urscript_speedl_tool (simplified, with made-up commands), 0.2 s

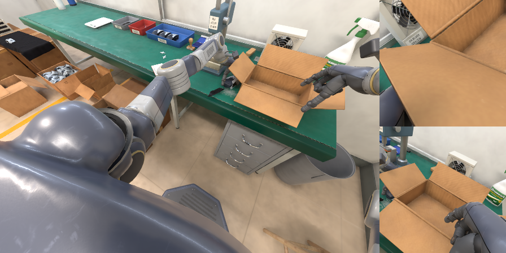R 365 278 305, -26 94 20, 37 -9 92, 67, tips 15 -10 124, 15 102 125, 7 43 75, -10 40 66, -22 39 60. L 241 463 629, 13 97 -20, -84 0 -55, 96, tips 15 20 118, 21 -113 120, 4 -108 124, -12 -105 121, -27 -100 104. Camera 479, 0 83 55, 100 0 0

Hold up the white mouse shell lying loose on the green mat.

right: speedl(in_tool([0.083, 0.029, 0.082, -0.13, -0.14, -0.35]), a=5)
right: rq_move(125)
right: set_thumb([0.000, 0.036, -0.007])
right: set_index([0.000, -0.011, -0.015])
right: set_middle([0.000, 0.000, 0.000])
right: set_ring([0.000, 0.000, 0.000])
right: set_little([0.000, 0.000, 0.000])
left: speedl(in_tool([-0.027, 0.031, -0.048, 0.01, -0.01, 0.05]), a=5)
left: rq_move(0)
left: set_thumb([0.000, 0.000, 0.000])
left: set_index([0.000, 0.000, 0.000])
left: set_middle([0.000, 0.000, 0.000])
left: set_ring([0.000, 0.000, 0.000])
left: set_little([0.000, 0.000, 0.000])
